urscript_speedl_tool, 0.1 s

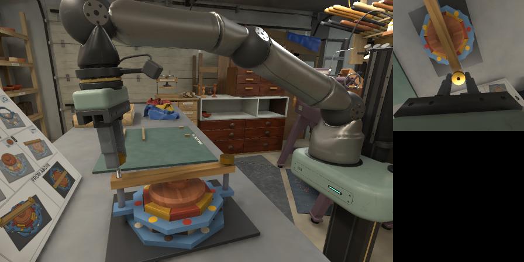R -142 146 345, 9 100 0, 4 0 -100, 31. Base. Camera 293, 0 27 96, 100 -1 0

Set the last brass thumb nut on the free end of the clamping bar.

speedl(in_tool([0.004, -0.010, 0.029, 0.00, 0.00, 0.00]), a=5)
rq_move(213)
set_base([0.000, 0.000, 0.00])
